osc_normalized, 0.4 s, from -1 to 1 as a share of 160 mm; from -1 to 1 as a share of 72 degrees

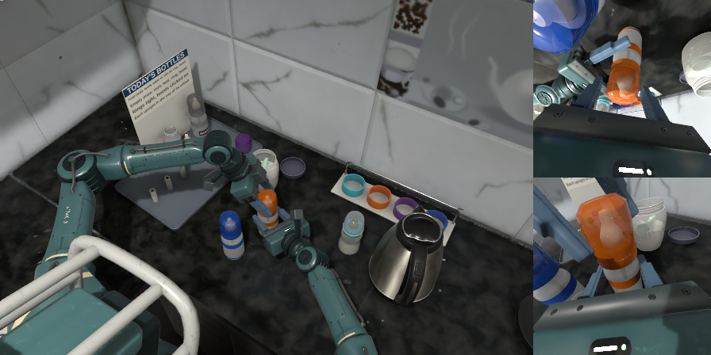R 545 215 69, 25 93 -26, 97 -25 0, 52. L 543 208 141, 31 -40 -86, 78 63 -1, 66. Base. Camera 88 -248 998, 45 45 -77, 69 -72 -2

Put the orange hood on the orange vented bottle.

[0.000, 0.000, 0.000, 0.000, 0.000, 0.000, -0.35, 0.000, 0.000, 0.000, 0.000, 0.000, 0.000, -0.21, 0.000, 0.000, 0.000]
